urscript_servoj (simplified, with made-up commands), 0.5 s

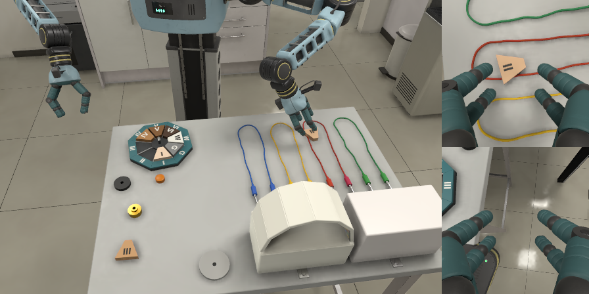R joints 51 89 -66 135 -120 49 -56, 441 -267 111, 53 21 -83, 36 -93 0, 52, tips 19 -34 131, 19 34 131, -19 34 131, -19 -34 131. L joints 59 82 -79 122 -125 99 49, 358 443 66, -6 51 -86, 99 11 0, 52, tips 19 34 131, 19 -34 131, -19 -34 131, -19 34 131. Torso joints 727. Base. Camera 1199 296 786, -69 -10 -71, -13 99 -1
right: servoj([0.8836, 1.5617, -1.1591, 2.3586, -2.0993, 0.8546, -0.9732])
right: rq_move(137)
right: set_thumb([0.019, -0.034, 0.131])
right: set_index([0.019, 0.034, 0.131])
right: set_middle([-0.019, 0.034, 0.131])
right: set_ring([-0.019, -0.034, 0.131])
left: servoj([1.0358, 1.4249, -1.3776, 2.1240, -2.1780, 1.7353, 0.8489])
left: rq_move(137)
left: set_thumb([0.019, 0.034, 0.131])
left: set_index([0.019, -0.034, 0.131])
left: set_middle([-0.019, -0.034, 0.131])
left: set_ring([-0.019, 0.034, 0.131])
set_torso([0.727])
set_base([0.000, 0.000, 0.0000])

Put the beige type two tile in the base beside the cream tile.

right: set_index([0.019, 0.035, 0.131])
left: servoj([1.0046, 1.4495, -1.3699, 1.9649, -2.0969, 1.7065, 0.9507])
left: rq_move(136)
left: set_index([0.019, -0.035, 0.131])
set_base([0.000, 0.000, -0.0001])
